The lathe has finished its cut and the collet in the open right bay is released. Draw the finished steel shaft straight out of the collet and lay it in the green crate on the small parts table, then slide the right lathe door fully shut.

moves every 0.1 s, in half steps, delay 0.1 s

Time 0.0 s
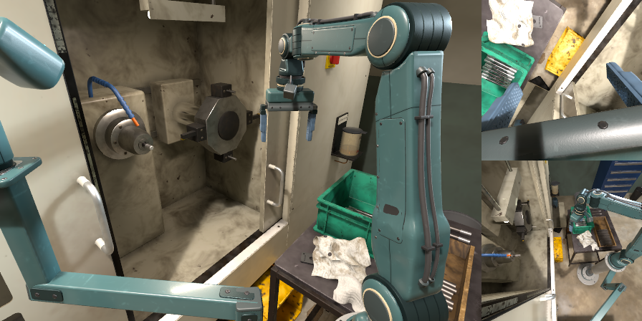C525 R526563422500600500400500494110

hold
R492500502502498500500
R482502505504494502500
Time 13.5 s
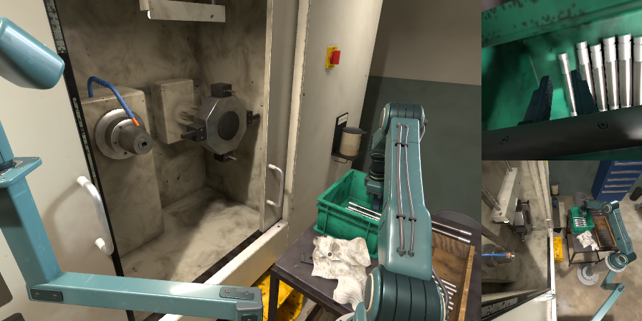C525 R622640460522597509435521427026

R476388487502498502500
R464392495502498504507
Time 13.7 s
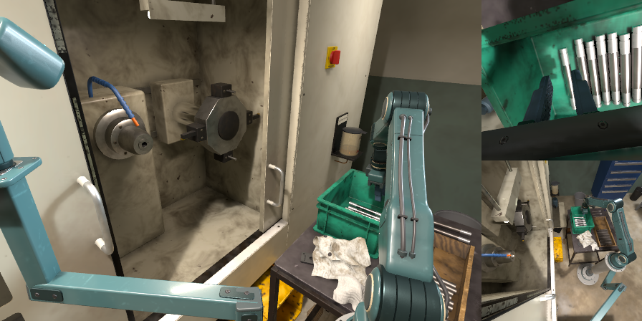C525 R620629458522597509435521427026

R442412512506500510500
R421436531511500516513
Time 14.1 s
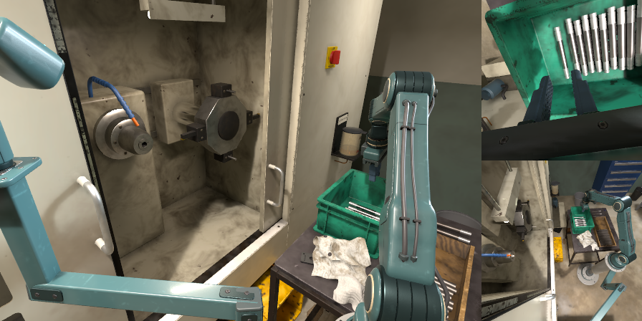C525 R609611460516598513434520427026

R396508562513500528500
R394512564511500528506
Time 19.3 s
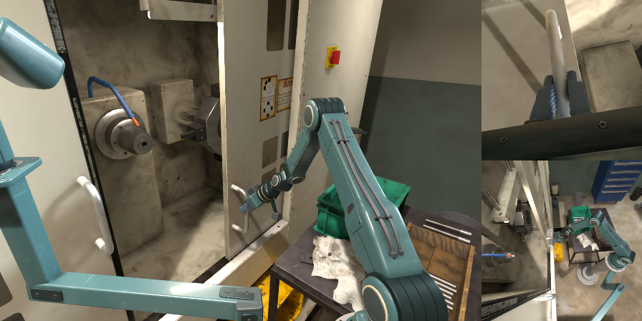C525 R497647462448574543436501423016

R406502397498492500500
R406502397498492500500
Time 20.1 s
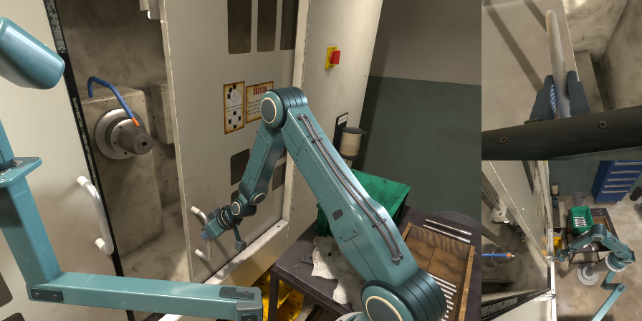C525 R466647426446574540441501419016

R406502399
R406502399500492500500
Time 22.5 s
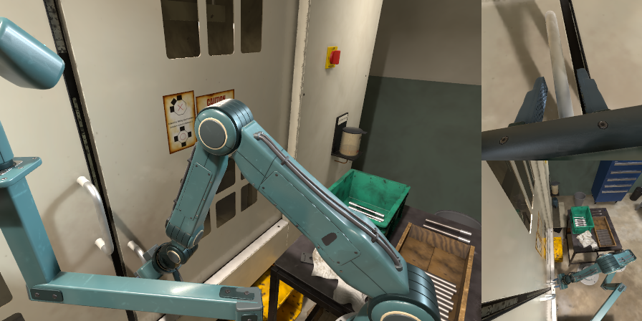C525 R432647387443574536447500415040

R509486484496498494500
R527468475494500490500
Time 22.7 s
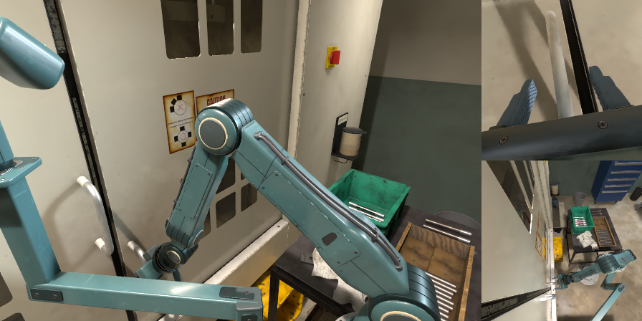C525 R432647387443575535447500415070

R547452466491500484500
R559442462489500482500
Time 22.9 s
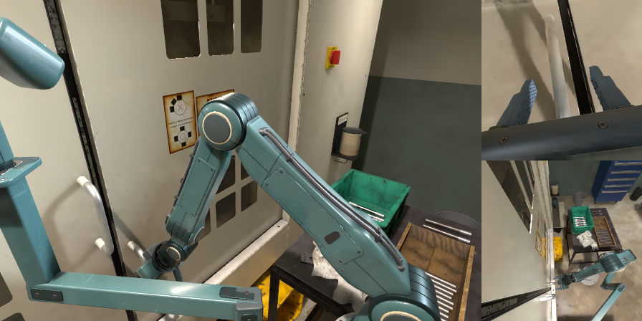C525 R433645385445576534448500415070

R561440460487500480500
R551452468489500484500
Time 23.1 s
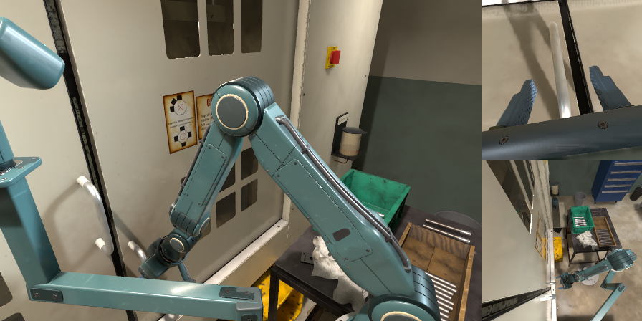C525 R440638381450581531448500415070

R535466479494500490500
R518484491498500494500
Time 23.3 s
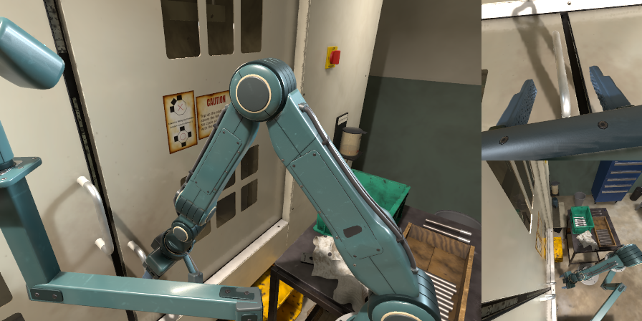C525 R444634378454585528448500415070

hold
hold
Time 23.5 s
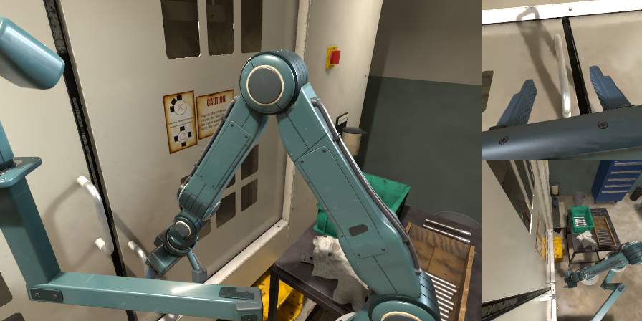C525 R448631376457586526448500415070

hold
R500500500
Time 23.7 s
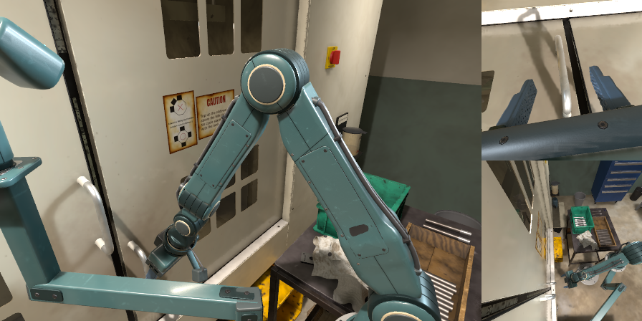C525 R448631376458587526448500415070

hold
hold
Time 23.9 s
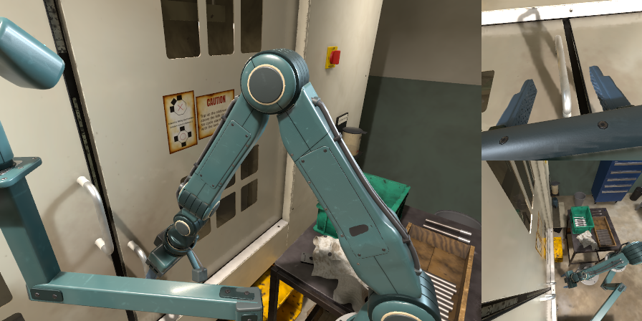C525 R448631376458587526448500415070

hold
hold
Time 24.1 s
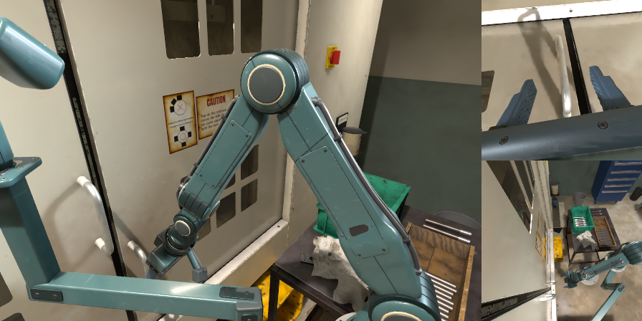C525 R448631376458587526448500415070

hold
hold
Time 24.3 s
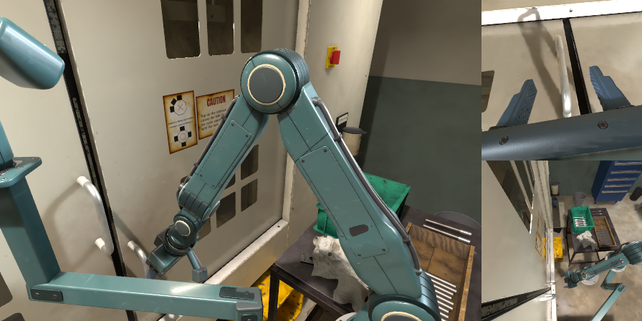C525 R448631376458587526448500415070

done
